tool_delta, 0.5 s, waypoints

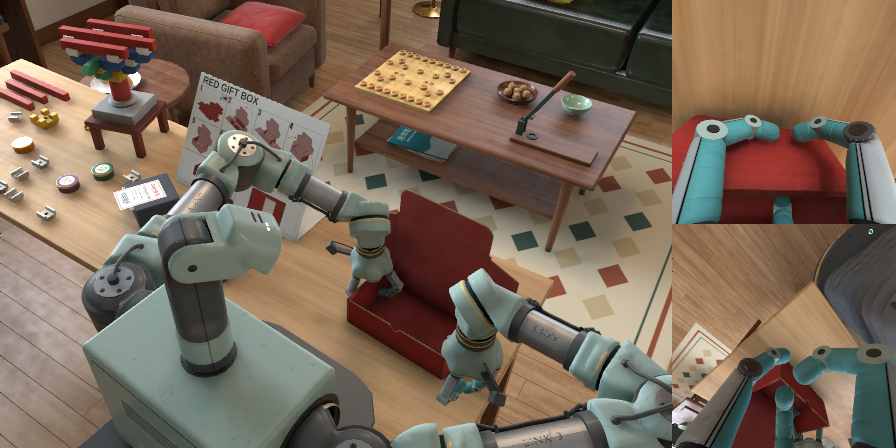R 222 918 611, 6 100 7, -96 4 27, 9, tips 0 0 147, 16 10 108, -16 10 109. L 81 1048 947, 7 99 12, -13 -11 98, 23, tips 0 19 131, 15 -6 130, -19 -14 133. Base. Camera 1806, 0 67 74, 100 0 0

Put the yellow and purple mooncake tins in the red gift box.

R499500500500500500501t500500500i500500500m500500500 L504496478500500500518t500510501i510492502m494499500
